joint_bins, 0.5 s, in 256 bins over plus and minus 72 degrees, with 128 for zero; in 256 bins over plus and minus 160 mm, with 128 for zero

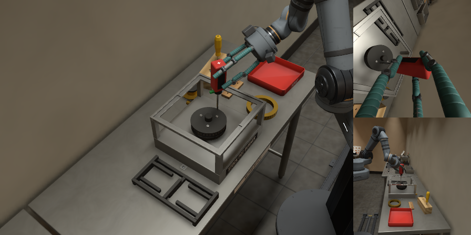R joints -28 107 31 129 50 77 -120, 497 -127 316, 82 29 -49, 23 62 75, 60. Torso joints 860. Base. Camera 609 791 1087, 3 -69 -72, -100 3 -7

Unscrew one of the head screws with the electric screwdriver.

128 128 132 127 129 127 125 79 128 128 128 128
